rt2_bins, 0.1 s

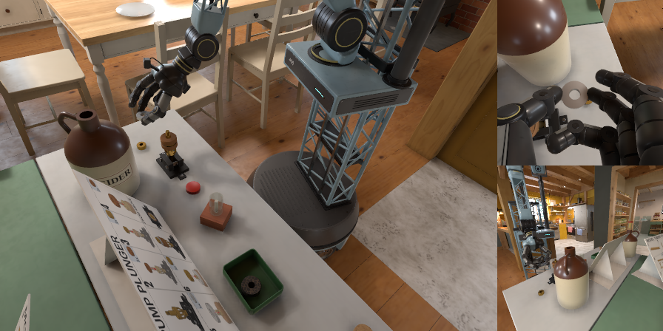R 702 4 164, 70 6 -71, 8 -100 -1, 34, tips 0 -38 175, 30 30 178, 0 19 179, -30 -25 119. Camera 710 849 767, -29 -63 -72, -94 34 7

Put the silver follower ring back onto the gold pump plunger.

0 118 142 133 128 128 128 222 128 128 128 128 128 128 128 128 128 128 128 128
